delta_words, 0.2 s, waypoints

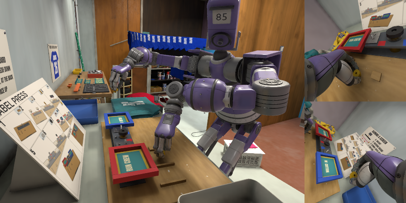R -177 189 855, -30 94 -17, -41 -29 -87, 17, tips 15 28 124, 23 61 125, 7 60 125, -10 43 56. L 46 348 547, 0 100 0, 38 0 93, 22, tips 15 -27 125, 23 -64 125, 6 -63 126, -10 -40 67. Base. Camera 390, 1 29 96, 100 -3 0

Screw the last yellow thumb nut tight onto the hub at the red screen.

R up 1 near 1 tipaway 0 close 15t501521493i499492497m499489495r500499501 L up 1 close 18t502485496i500503499m500507498r500500498 B500500500
